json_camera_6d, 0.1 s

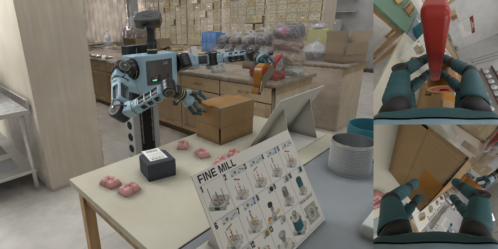R 78 -95 1506, 73 34 60, 1 -87 49, 60, tips 19 -38 131, 19 38 131, -19 38 131, -19 -38 131. L 514 -358 1802, 34 50 -80, -43 -67 -60, 15, tips 19 15 130, 19 -16 130, -19 -16 130, -19 15 131. Base. Camera 1396, -3 -95 -33
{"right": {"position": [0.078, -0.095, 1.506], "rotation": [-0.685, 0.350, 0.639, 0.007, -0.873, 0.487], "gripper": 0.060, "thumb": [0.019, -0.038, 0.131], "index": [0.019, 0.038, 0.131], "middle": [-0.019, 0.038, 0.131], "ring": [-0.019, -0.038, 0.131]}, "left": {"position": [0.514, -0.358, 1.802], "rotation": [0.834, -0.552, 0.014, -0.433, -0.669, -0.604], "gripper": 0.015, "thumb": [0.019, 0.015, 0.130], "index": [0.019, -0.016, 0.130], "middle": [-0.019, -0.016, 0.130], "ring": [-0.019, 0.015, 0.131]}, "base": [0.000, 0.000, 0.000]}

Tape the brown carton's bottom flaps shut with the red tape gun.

{"right": {"position": [0.070, -0.059, 1.498], "rotation": [-0.674, -0.014, 0.739, 0.247, -0.947, 0.207], "gripper": 0.060, "thumb": [0.019, -0.038, 0.131], "index": [0.019, 0.038, 0.131], "middle": [-0.019, 0.038, 0.131], "ring": [-0.019, -0.039, 0.131]}, "left": {"position": [0.484, -0.343, 1.774], "rotation": [0.841, -0.541, 0.005, -0.433, -0.678, -0.594], "gripper": 0.000, "thumb": [0.019, -0.013, 0.114], "index": [0.018, 0.024, 0.103], "middle": [-0.020, 0.024, 0.100], "ring": [-0.021, -0.022, 0.107]}, "base": [0.000, 0.000, 0.000]}
